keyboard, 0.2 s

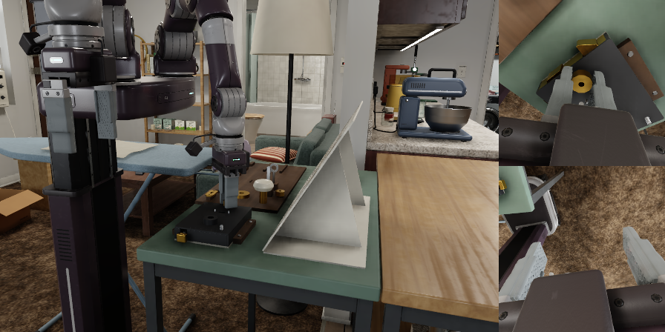R -233 104 564, 1 100 1, -20 1 -98, 94. L -44 304 864, 0 100 0, 40 0 -92, 24. Base. Camera 352, 0 25 97, 100 -1 0

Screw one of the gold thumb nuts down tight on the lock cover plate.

L> e21 x24
